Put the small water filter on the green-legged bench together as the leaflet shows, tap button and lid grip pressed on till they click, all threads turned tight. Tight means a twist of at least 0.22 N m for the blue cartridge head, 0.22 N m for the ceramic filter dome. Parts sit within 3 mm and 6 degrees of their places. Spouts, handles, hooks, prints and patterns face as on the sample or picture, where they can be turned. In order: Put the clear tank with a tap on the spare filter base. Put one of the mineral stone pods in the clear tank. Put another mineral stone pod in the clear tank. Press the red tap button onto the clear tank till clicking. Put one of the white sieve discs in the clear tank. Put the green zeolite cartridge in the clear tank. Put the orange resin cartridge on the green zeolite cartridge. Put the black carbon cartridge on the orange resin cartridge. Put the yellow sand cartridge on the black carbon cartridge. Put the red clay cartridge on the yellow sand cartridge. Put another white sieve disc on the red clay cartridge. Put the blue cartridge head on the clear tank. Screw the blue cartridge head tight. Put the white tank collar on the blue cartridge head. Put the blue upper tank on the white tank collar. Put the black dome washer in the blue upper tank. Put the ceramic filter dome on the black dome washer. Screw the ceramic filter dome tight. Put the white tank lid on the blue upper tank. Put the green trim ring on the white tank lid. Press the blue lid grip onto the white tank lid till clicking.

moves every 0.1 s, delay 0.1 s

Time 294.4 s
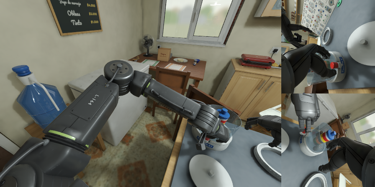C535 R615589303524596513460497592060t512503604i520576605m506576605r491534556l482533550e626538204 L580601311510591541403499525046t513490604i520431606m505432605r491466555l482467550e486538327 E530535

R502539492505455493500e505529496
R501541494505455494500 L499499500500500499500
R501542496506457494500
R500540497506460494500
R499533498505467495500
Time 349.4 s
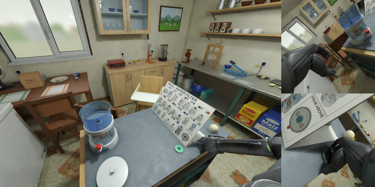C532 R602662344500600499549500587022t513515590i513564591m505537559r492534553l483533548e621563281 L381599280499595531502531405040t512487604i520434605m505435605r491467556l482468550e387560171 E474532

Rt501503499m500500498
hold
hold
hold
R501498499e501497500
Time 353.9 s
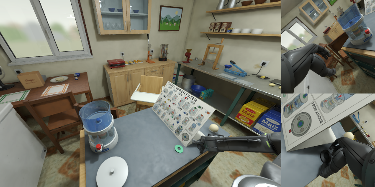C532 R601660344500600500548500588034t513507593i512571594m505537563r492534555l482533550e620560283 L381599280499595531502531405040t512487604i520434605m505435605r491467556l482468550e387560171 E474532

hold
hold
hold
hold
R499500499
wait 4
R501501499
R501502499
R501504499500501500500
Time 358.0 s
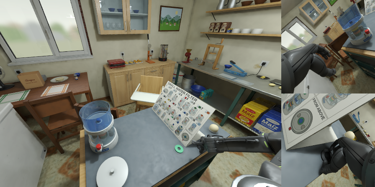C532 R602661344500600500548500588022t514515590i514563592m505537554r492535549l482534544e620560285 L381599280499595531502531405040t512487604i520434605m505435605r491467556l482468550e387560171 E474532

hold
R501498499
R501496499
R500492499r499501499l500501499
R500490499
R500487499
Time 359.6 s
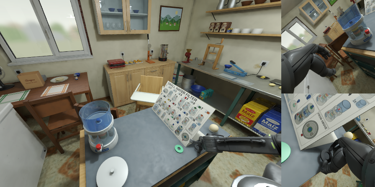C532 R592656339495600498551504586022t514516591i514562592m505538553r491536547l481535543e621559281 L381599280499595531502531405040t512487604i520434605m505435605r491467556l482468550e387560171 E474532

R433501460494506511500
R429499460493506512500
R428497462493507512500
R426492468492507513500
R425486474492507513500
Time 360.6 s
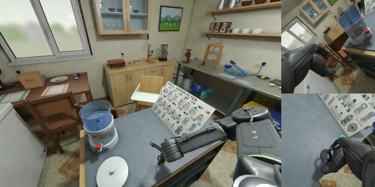C532 R529644319469594486556529578022t514516591i514562592m505538553r491536547l481535543e601567309 L381599280499595531502531405040t512487604i520434605m505435605r491467556l482468550e387560171 E474532

R446452527505491495500e434444539
R447448532505491495500e435435527 Le499500500
R448446535505491494500e437433515
R448446536505491495500e441436504
R448445536505491495500e444441496
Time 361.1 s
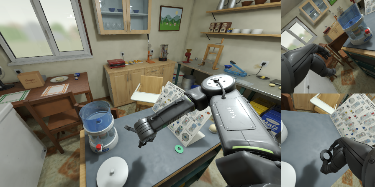C532 R506623332479597489547520586021t514516591i514562592m505538553r491536547l481535543e573544325 L382599280499595531502531405040t512487604i520434605m505435605r491467556l482468550e388560170 E474532

R448445536505491495500e447450491
R448445536505492495500e453464491
R448446536504492495500e453468487
R448446536505491496500e453475486
R448446536505491496500e453483487
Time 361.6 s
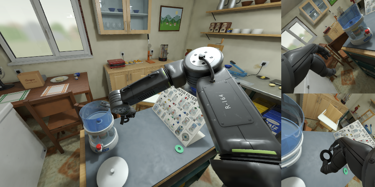C532 R483600349488599493537511592021t514516591i514562592m505538553r491536547l481535543e550523322 L382599280499595531502531405040t512487604i520434605m505435605r491467556l482468550e388560170 E474532

R448446536505491495500e452490487
R447448536505491495500e448497487
R445451536506489495500e442506486
R444469529506485495500e443517488
R443496518506479495500e448528491
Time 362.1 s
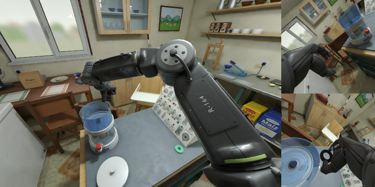C532 R459577365497600499523502597021t514516591i514562592m505538553r491536547l481535543e528518316 L382599280499595531502531405040t512487604i520434605m505435605r491467556l482468550e388560170 E474532

R455529503504477497500e466529498
R473556488502478499500e490530509
R491568478500481501500e508529517
R501568474499484502500e515533521
R504555477498488502500e514532518
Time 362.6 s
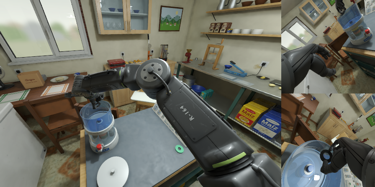C532 R444593363501600502491498600021t514516591i514562592m505538553r491536547l481535543e516530317 L382599280499595531502531405040t512487604i520434605m505435605r491467556l482468550e388560170 E474532

R504541482498492501500e510528513
R503525489e506521508
R502512494500498500500
hold
hold
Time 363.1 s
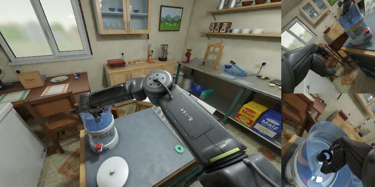C532 R444607357500600501482499598021t514516591i514562592m505538553r491536547l481535543e521540322 L382599280499595531502531405040t512487604i520434605m505435605r491467556l482468550e388560170 E474532

hold
hold
hold
R502499500
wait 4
R502502499
R502504499
R501506499
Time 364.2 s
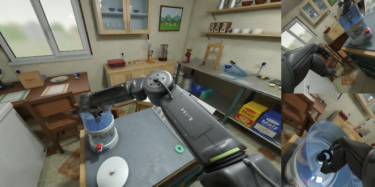C532 R444607358500600501482499598021t514516591i514562592m505538553r491536547l481535543e521540322 L382599280499595531502531405040t512487604i520434605m505435605r491467556l482468550e388560170 E474532

R501506499
R501506499
R502506499
R502507499
R502507499
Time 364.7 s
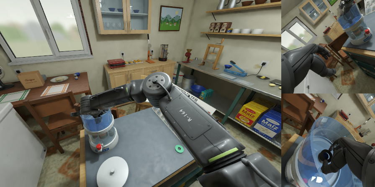C532 R444610357500600501482499598021t514516591i514562592m505538553r491536547l481535543e520542322 L382599280499595531502531405040t512487604i520434605m505435605r491467556l482468550e388560170 E474532

R502507499
R502505499
hold
hold
hold
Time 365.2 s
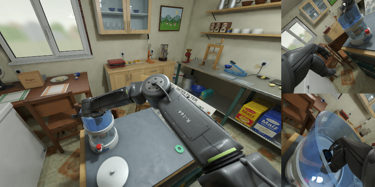C532 R444613357500600501482499598021t514516591i514562592m505538553r491536547l481535543e520543322 L382599280499595531502531405040t512487604i520434605m505435605r491467556l482468550e388560170 E474532

Rt500505499i501493497
Rt500502500i500498499
R501500499t500499500i500501500
Rt500498500i500502500
Rt500497500i500502500
Rt499495500i499505500m500499502r500500501l500500501
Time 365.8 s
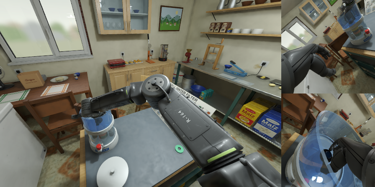C532 R444613357500600501482499598022t514515591i514563592m505538553r491536547l481535543e520543322 L382599280499595531502531405040t512487604i520434605m505435605r491467556l482468550e388560170 E474532

Rt499494501i499507501m500499505r501497503l501497503
Rm500498506r500498505l500499503
R502499500m500499506r500499503l501499505
Rm500500505r500500502
Rr500501503l501499503
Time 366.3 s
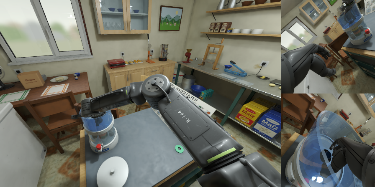C532 R444613357500600501482499598032t513509592i513570593m505536560r491534551l482533547e520543322 L382599280499595531502531405040t512487604i520434605m505435605r491467556l482468550e388560170 E474532

Rr500501503l500499502
Rl500500501
Rr500500502l500500501
R502496499
R502485499
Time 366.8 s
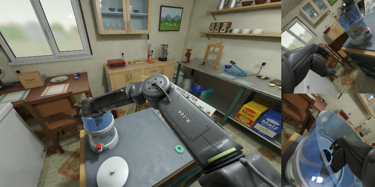C532 R444613357500600501482499598032t513508592i513571593m505536562r492534555l482533550e520543322 L382599280499595531502531405040t512487604i520434605m505435605r491467556l482468550e388560170 E474532

R502471499
R502452500e505477497
R505438500e510470496
R522437505501498501500e527466500
R542444511502496502500e548468504
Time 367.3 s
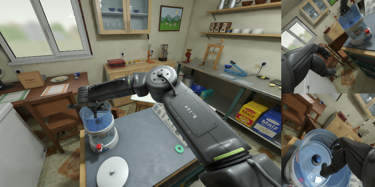C532 R445596358500600501482499598032t513508592i513571593m505536562r492534555l482533550e523536322 L382599280499595531502531405040t512487604i520434605m505435605r491467556l482468550e388560170 E474532

R562456518503495502500e566474506
R573465521503495503500e576483505
R578471522504494503500e580490501
R578473521504494503500e580496495
R579475521504494502500e579503490
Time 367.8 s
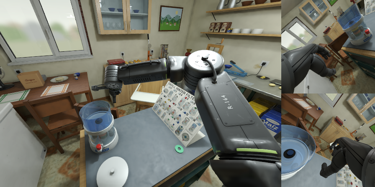C532 R472578366495600506474493596032t513508592i513571593m505536562r492534555l482533550e550525323 L382599280499595531502531405040t512487604i520434605m505435605r491467556l482468550e388560170 E474532

R579476520504494502500e577508484
R581479518504494502500
R582483515504494502500
R584488512505494503500
R584493508505494503500
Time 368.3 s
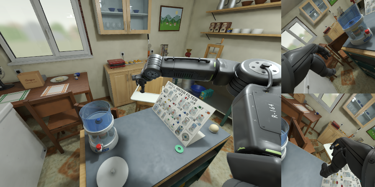C532 R506569374490599512466485593032t513508592i513571593m505536562r492534555l482533550e585529316 L382599280499595531502531405040t512487604i520434605m505435605r491467556l482468550e388560170 E474532

R585498504504495502500
R584504499504497502500
R583510495504498502500
R582514492504498502500
R582518489504498502500
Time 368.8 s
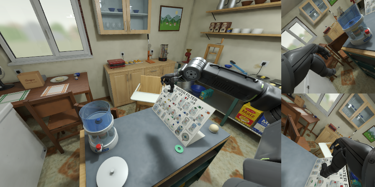C532 R543570375485597518461477589032t513508592i513571593m505536562r492534555l482533550e611548299 L381599280499595531502531405040t512487604i520434605m505435605r491467556l482468550e387560170 E474532

R581522486504498502500e524551451
R580523485504498502500e517551452
R579524485503498502500e510546457
R579524485503498502500e505539461
R580523485503498501500e501533467
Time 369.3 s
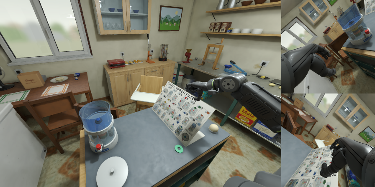C532 R578579370481595524459470586032t513508592i513571593m505536562r492534555l482533550e621570277 L381599280499595531502531405040t512487604i520434605m505435605r491467556l482468550e387560171 E474532

R580523485504498501500e499528473
R580523485504498502500e497523481
R580525485504498502500e497516488
R579526486504498502500
R576532490504497502500e500498503
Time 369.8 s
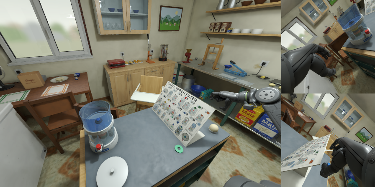C532 R616591363476592529457463582032t513508592i513571593m505536562r492534555l482533550e620583265 L381599280499595531502531405040t512487604i520434605m505435605r491467556l482468550e387560171 E474532

R571538494504498502500e502490511
R560543500501505501500e503487514
R548547506496514499500
R532547511489525497500
R519547514483535496500
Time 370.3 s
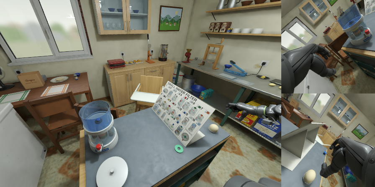C532 R640608363476592532464461585032t513508592i513571593m505536562r492534555l482533550e620580269 L381599280499595531502531405040t512487604i520434605m505435605r491467556l482468550e387560171 E474532

R508547518480541495500
R501549522480543494500
R494550525481542494500
R490549527483539495500e490451555
R488541524487531496500
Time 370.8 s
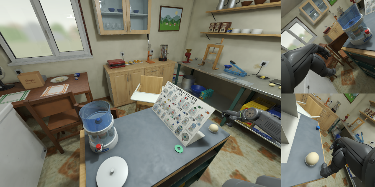C532 R643631371495599510520491598032t513508592i513571593m505536562r492534555l482533550e622572273 L381599280499595531502531405040t512487604i520434605m505435605r491467556l482468550e387560171 E474532

R489532518491523497500
R493518511495513498500
hold
R499501500499502499500
hold
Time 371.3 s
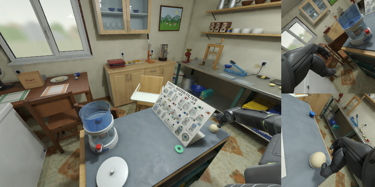C532 R641641376499600500545501589032t513508592i513571593m505536562r492534555l482533550e616560291 L381599280499595531502531405040t512487604i520434605m505435605r491467556l482468550e387560170 E474532

hold
hold
hold
hold
hold
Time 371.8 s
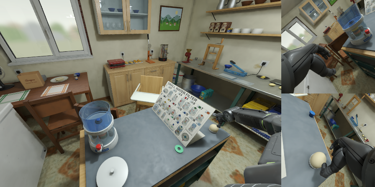C532 R640642376500600499545501589032t513508592i513571593m505536562r492534555l482533550e615560292 L381599280499595531502531405040t512487604i520434605m505435605r491467556l482468550e387560171 E474532

R499498498
hold
hold
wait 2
Rt500498503i500502504m500500504
Rt501494509i502508510m499504519
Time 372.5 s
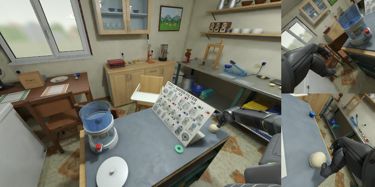C532 R640641376500600499545501589032t513508592i513571593m505536562r492534555l482533550e616560292 L381599280499595531502531405040t512487604i520434605m505435605r491467556l482468550e387560171 E474532

Rt501487511i504514511m499521536
Rt502484508i505514506m500541536
Rt500489504i505507503m501544524
Rt499495500i504504500m501534507
Rt498498499m501518500
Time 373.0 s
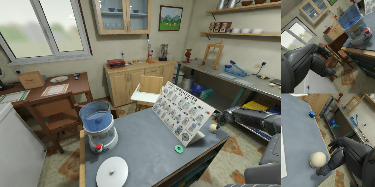C532 R640641376500600499545501589076t514491604i517588604m505572605r492534555l482533550e616560292 L381599280499595531502531405040t512487604i520434605m505435605r491467556l482468550e387560171 E474532

hold
Rm500503500
Rt500499500
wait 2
R500511499t500507502i500493501m500496500
R500523499501500500500m500495500e488504517
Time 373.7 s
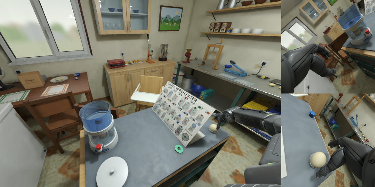C532 R640642376500600500545501589080t513489603i520589604m505590605r492534555l482533550e615560293 L381599280499595531502531405040t512487604i520434605m505435605r491467556l482468550e387560171 E474532

R500531499m500495500e485509520
R499530499m500499500e486512518
R500521499t500507501i500497501m500498500r500500499l500500499e490511511
Rt500501500i500501500m500498500r500499500l501500500e495507506
Rt500502500i500498500
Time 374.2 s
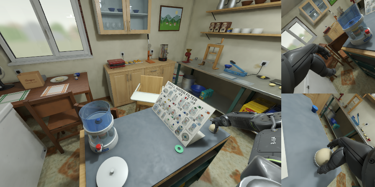C532 R640652376500600500545500589074t513497605i520582605m505585605r492534555l482533550e611563299 L381599280499595531502531405040t512487604i520434605m505435605r491467556l482468550e387560170 E474532

Rt500497499i500501500r500500501
Ri500501500
R499499499t500500499i500498500m500497500
Rt500504500i500496500m500495500
R499499499500500499500t500505500i500496500m500495500
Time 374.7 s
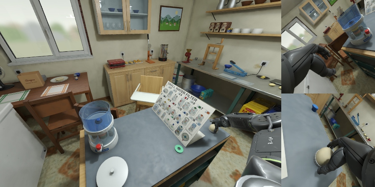C532 R640653376500600500545500589072t513497604i520581606m505582605r492534556l483533550e610564299 L381599280499595531502531405040t512487604i520434605m505435605r491467556l482468550e387560171 E474532

Rt500506500i500496500m500495500
Rt500505500i500496500m500495500
Rt500505500i500496500m500495500
Rt500505500i500496500m500495500
Rt500505500i500496500m500495500
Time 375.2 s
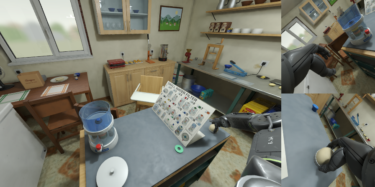C532 R640653376501600500545500589056t513505604i520574606m505574605r492534556l483533550e610564299 L381599280499595531502531405040t512487604i520434605m505435605r491467556l482468550e387560171 E474532

Rt500505500i500496500m500495500
Rt500499500i500500499m501500500
Rt500510500i500496500m500496499r500500499l500500499
Rt501521497i499491499m500491498r500500497l500500498
Rt502529494i499487499m499487497
Rt502528495i499487499m500487497l500500498
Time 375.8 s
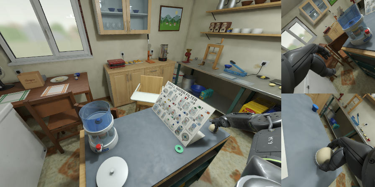C532 R640653376501600500545500589050t513508605i520571605m505571605r492534555l482533549e610564299 L381599280499595531502531405040t512487604i520434605m505435605r491467556l482468550e387560170 E474532

Rt502528494i499485499m500484497r500500498l501500498
Rr500500498
R500497498r500500498l501500498
R496489492501498500500
R491479482502497500500r500500498l500500498
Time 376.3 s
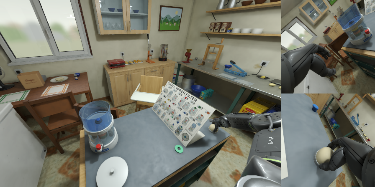C532 R640653376501600500545500589049t513509605i520571605m505570605r492534551l483533546e610564299 L381599280499595531502531405040t512487604i520434605m505435605r491467556l482468550e387560170 E474532

R481471465504493500500e536488439 Le499500500
R471466449507490499500e538490420 Le499500501
R465463439509487498500m500486497r500501498l500501499e532492409
R461461434510486498500e522495407
R459462432509485499500e511496410
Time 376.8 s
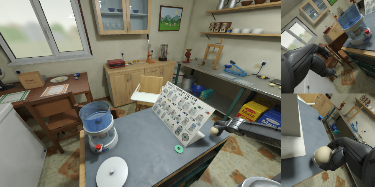C532 R629641358502600508533492594047t513510604i521571605m505568605r492534549l482533544e623560273 L381599280499595531502531405040t512487604i520434605m505435605r491467556l482468550e387560171 E474532

R458464432509485499500t502528494i498484498m500489497r500501499l500501499e502492413
R455465434509484499500e494489418
R451467437509483499500e487490422
R443468445510481499500e482493432
R435472455511480499500r499501499l500501500e480498443
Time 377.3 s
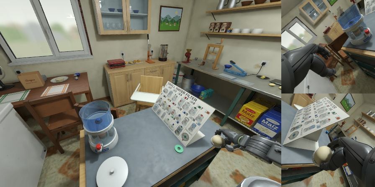C532 R610625331502597523510477597047t513510604i521571605m505567605r492535548l482535543e624557235 L381599280499595531502531405040t512487604i520434605m505435605r491467556l482468550e387560171 E474532

R427477472512479500500e486508465 Le500500501
R423484491512479502500e494521490
R423493511511479504500e503537516
R424499526510481505500e508548540
R427503537509483504500e508553559
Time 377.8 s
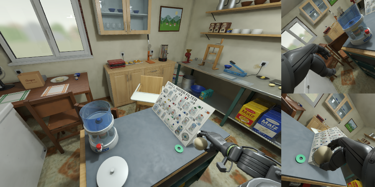C532 R578617325491592539482460590047t513510604i521571605m505567605r491536547l482535543e620564222 L381599280499595531502531405040t512487604i520434605m505435605r491467556l482468550e387560171 E474532

R431505542508484503500e505549570
R443505539507487502500
R456505532505490501500e503509566
R465504526504492501500e509471574
R466504525504492501500e506449587
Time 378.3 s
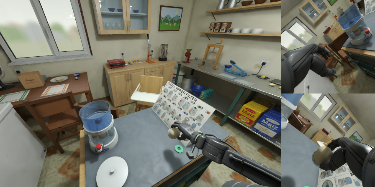C532 R552619342480586546467450580047t513510604i521571605m505567605r491536547l482535543e622583248 L381599280499595531502531405040t512487604i520434605m505435605r491467556l482468550e387560171 E474532

R459506534505490502500e491442604
R452506546506488503500t503528494i497484498e470448611
R452503560505490503500e456459601
R458497568e453476578 Le500497501
R456485561501497500500e458490557 Le501497500
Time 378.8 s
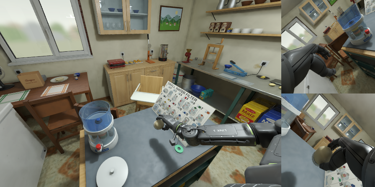C532 R534621361471582549458443571047t513510605i520571605m505567605r491536547l482535543e616560291 L381599280499595531502531405040t512487604i520434605m505435605r491467556l482468550e387560170 E474532

R447473546499497500500e461497544 Le501497500
R437462526499495500500
R431456511498494499500
R429453502498494499500
R429453498498494499500
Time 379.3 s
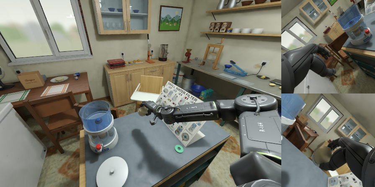C532 R508609377468584545452445569047t513510605i520571605m505567605r491536547l482535543e598556312 L381599280499595531502531405040t512487604i520434605m505435605r491467556l482468550e387560170 E474532

R430452494499494499500e451465525
R432451491498493498500e448460520
R434449486497489497500e448453513
R436447483496484495500
R439446478496480493500e451448498
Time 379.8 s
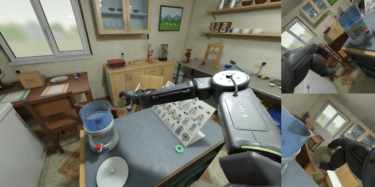C532 R477588374466586537442450564047t513510605i520571605m505567605r491536547l482535543e577540323 L382599280499595531502531405040t512487604i520434605m505435605r491467556l482468550e388560170 E474532

R443446474495478493500e452448491
R450452472495478493500e455453486
R457459475495480494500e460465487
R461466477496481495500e469491498
R466485480497475491500e476528515
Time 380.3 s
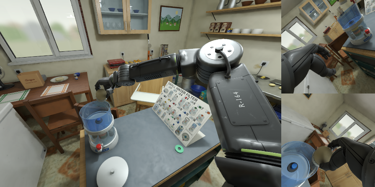C532 R454568363468593520419462545047t513510605i520571605m505567605r491536547l482535543e557518320 L382599280499595531502531405040t512487604i520434605m505435605r491467556l482468550e388560170 E474532

R472508483497466487500e473554525
R482536488497458484500e467567525
R491556494498455483500t501528494m501490498e459565517
R496566497500456483500e452558507
R499567498501459484500e445550498
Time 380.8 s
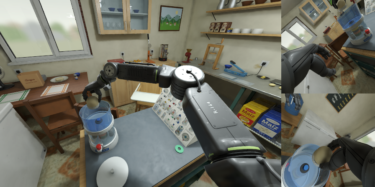C532 R444579357484599503401484497047t513510605i520571605m505567605r491536547l482535543e543537327 L382599280499595531502531405040t512487604i520434605m505435605r491467556l482468550e388559170 E474532

R500556497501467487500e448537492
R501542497500476491500
R501524498500486495500
R502510499501493497500
hold
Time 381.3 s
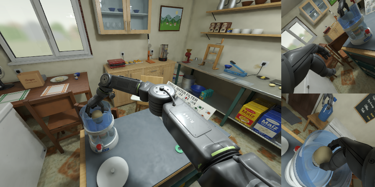C532 R444599357499600499409499458047t513510604i520571605m505567605r491536547l482535543e524553325 L382599280499595531502531405040t512487604i520434605m505435605r491467556l482468550e388560170 E474532

hold
hold
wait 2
R503499499
R504499499
hold
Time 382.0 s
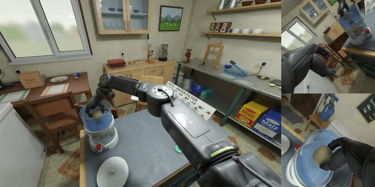C532 R444599357500600500410500457047t513510604i520571605m505567605r491536547l482535543e523553325 L382599280499595531502531405040t512487604i520434605m505435605r491467556l482468550e388560170 E474532

hold
hold
R500500502497500500500
R500505503493500499500
R502515501489500497500e458509480 Le498500502
